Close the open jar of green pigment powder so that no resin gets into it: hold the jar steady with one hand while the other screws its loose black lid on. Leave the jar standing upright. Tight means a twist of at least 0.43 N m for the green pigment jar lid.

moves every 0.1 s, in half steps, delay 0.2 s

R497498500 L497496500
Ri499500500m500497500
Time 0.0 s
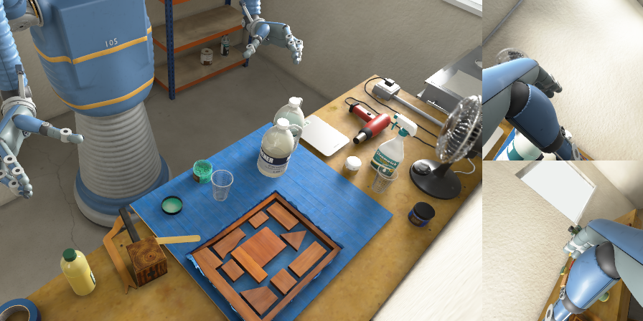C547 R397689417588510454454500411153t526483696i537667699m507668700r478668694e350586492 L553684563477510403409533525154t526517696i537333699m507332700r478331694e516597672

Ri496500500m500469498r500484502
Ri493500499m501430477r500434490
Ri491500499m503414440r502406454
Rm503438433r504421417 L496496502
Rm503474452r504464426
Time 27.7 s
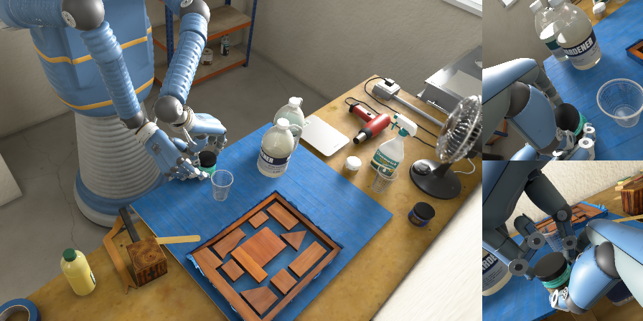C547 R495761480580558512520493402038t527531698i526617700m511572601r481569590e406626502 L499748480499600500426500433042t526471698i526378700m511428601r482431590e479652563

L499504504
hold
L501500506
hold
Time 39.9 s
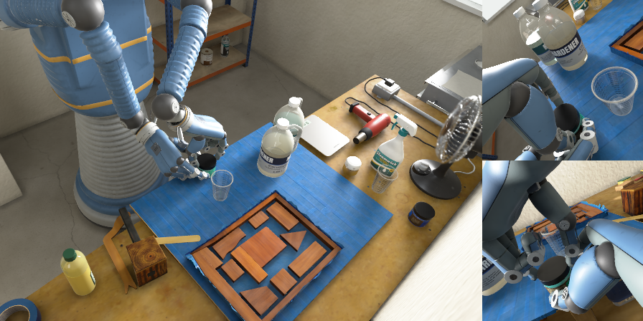C547 R495761480580558512520493402038t527531698i526617700m511572601r481569590e406626502 L499751480500600500411500455040t526471698i526379699m511430612r482435599e483641568

L500508503500586500500m500500495r500499496
Rt501538491i506464491 L500508503500586500500m500500495r500499496
L500506503500586500500
L499506504500586500500t504464493i505535493m500498497r500498498
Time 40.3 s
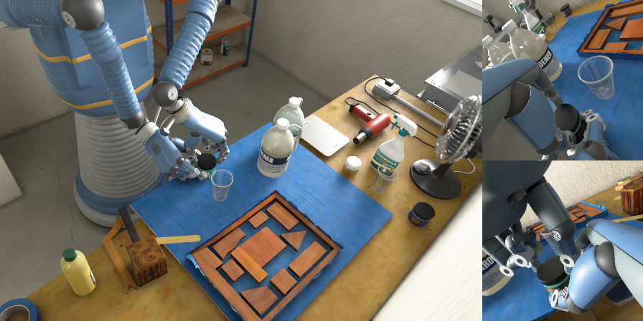C547 R495761480581558512520493402037t527531698i526617700m511572601r481569590e406627502 L499751480500600500400500502041t525471698i526379699m511430605r482434593e493631577

L499506504500586500500
L499506504499586502500
L498508503499586502500
L498506503497586500500
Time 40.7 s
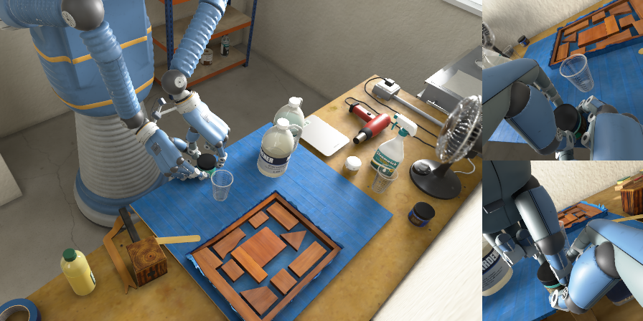C547 R495761480580558512520493402038t527531698i527617700m511572601r481569590e406626502 L499751480500600501413499549042t526472698i526380700m511429602r482432591e503626589

L498506503497586500500
L498506503497578500500
L498506503499564502500
L498506503498552503500
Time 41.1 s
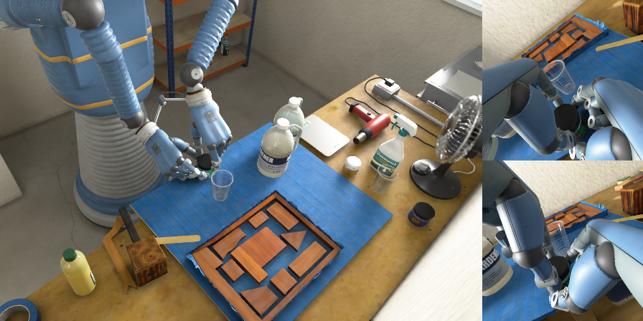C547 R495761480580558512519493402038t527531698i527617700m511572601r481569590e406626502 L499751480500600502447499585042t527472698i526380700m511428602r482431591e512626599

L498506503498546503500
L496506502497544500500
L496506502497540500500
L496506502497532500500t498464492r499500499
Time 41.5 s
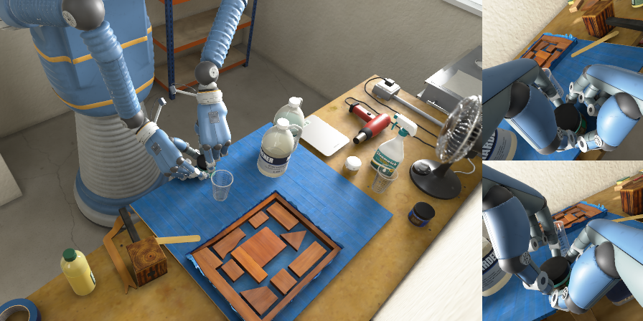C547 R495761480580558512519493402038t527531698i527617700m511572601r481569590e406626502 L499751480500600501475499597041t529471698i526380700m511428602r482431591e516627604

hold
hold
hold
hold
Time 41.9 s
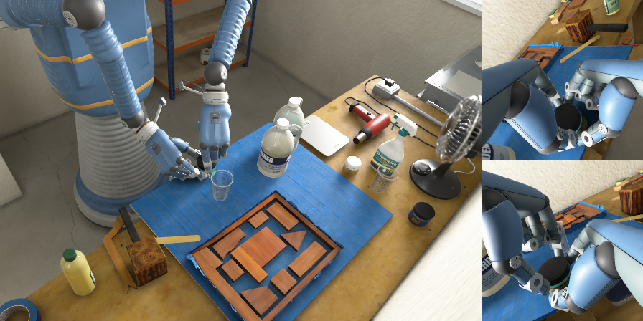C547 R495761480581558511518493402038t527531698i527617700m511572601r481569590e407626503 L499751480500600501489499599041t531471698i526380700m511428602r481431590e518628606

L495506504500506500500t496464492
hold
hold
Lt495464492i506535492
Rt500529494i504473494 Lt496473495i504527495
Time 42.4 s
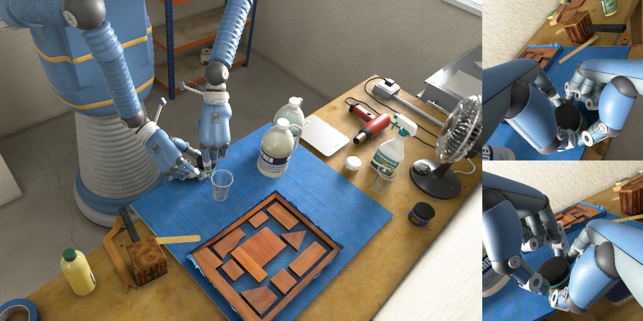C547 R495761480581558511518493402038t527531698i527617700m511572601r481569590e407626503 L499751480500600501490499600041t531471698i526380700m511428602r481431590e518628606

Rt500510499i501491499 L495504504t498491499i501509499
Rt500499500i500501500 L495500504t500501500i500499500
Rt500498500i500502500 L495498504t500502500i500498500
Rt500497500i501503500 L493494502t500503500i500497500
Rt500496500i501503500 L496488502t500504500i500497500
R496496502t499488499i500511500m500498508r500497507 L496480502t498509500i501492500m500501508r501502507
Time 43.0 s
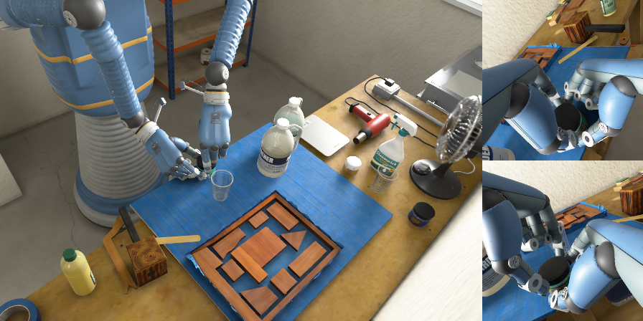C547 R495761480580558512519493402041t528529698i526620700m511572601r481569590e406626502 L499751480500600501491499600045t531474698i526377700m511428602r481431590e518629606

R486494499t499485500i500520500m500499509r500498508 L496464502498498499500t497506500i501491500m500503511r501502508
R471490496t499489500i499514500m500500509r500498509 L496450502498492499500t497503500i501495500m500502512r500502508
R450486490i500504500m500500510r500499509 L496428502500484500500t497499500i500502500m500500509r500501509
R434480488m500500509r500498507 L496414502500478500500m500499507r500502508
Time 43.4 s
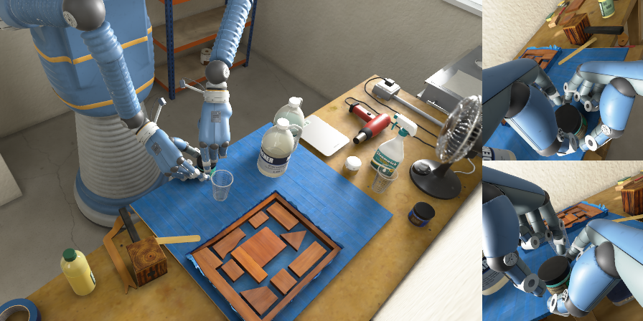C547 R495761480580558512520493402062t527516698i527636700m511570609r482566597e406626502 L499748480500600500491500600055t529481698i527368700m511431611r482434597e518626608

R421476486500500500500m500499506r500499505 L496404499500472500500r500501506
R416472485t500501500m500500503 L497404500501470498500
R425474486 L496420502503474500500t500499500r500500501
R441478488e473486480 L496440502503480500500
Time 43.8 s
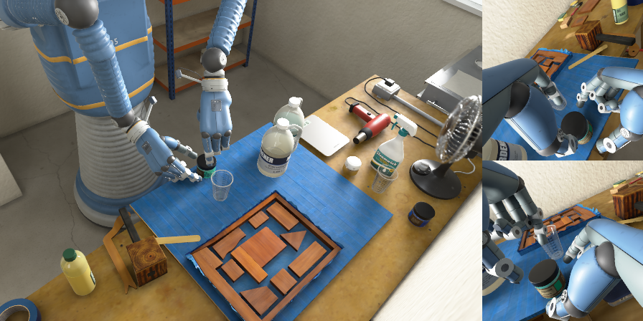C547 R484758478580559512519493402064t526513698i527636700m511570619r482565606e400621498 L499734480499600499478501598053t527480698i526371700m511430619r481435606e514615610

R465484494 L499464502
hold
hold
hold
